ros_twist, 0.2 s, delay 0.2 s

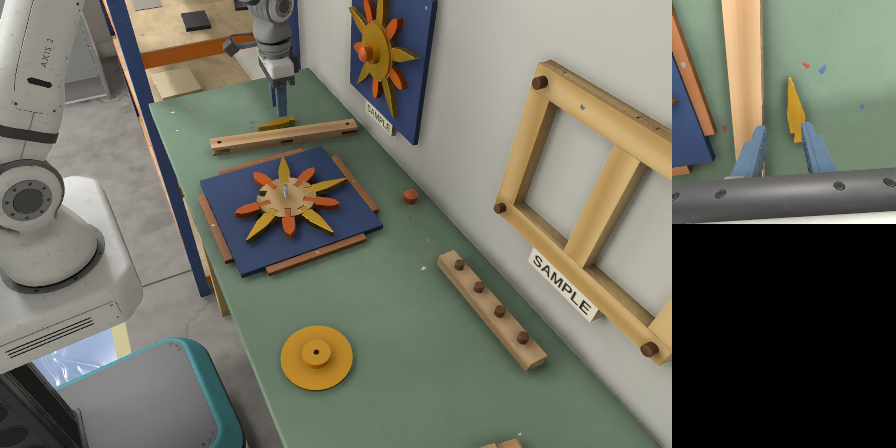R 570 156 63, -1 0 -100, 16 99 0, 35. Camera 192 -730 639, 36 61 -70, 86 -51 0

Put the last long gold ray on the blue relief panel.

twist: {linear: {x: 0.003, y: 0.002, z: -0.019}, angular: {x: 0.00, y: -0.02, z: 0.03}}
gripper: {position: 0.035}
